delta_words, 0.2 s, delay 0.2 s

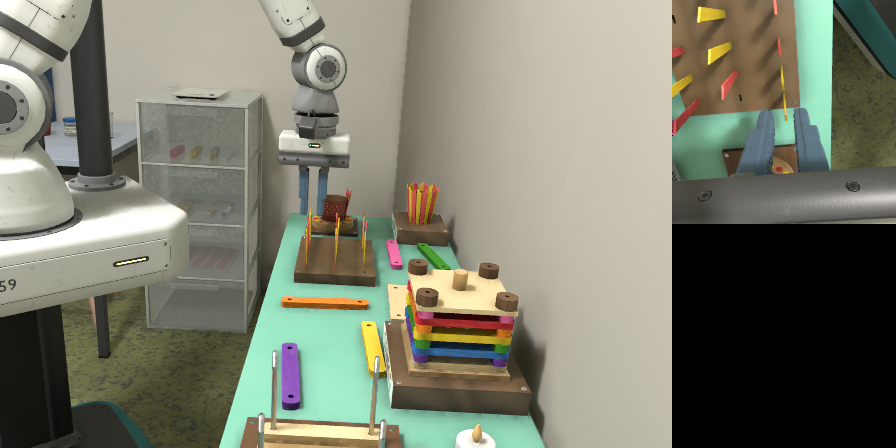R -24 284 946, 0 100 0, -100 0 2, 15. Camera 1040, 2 31 95, 100 -5 0

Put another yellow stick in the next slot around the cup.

R right 0 tipaway 0 close 15
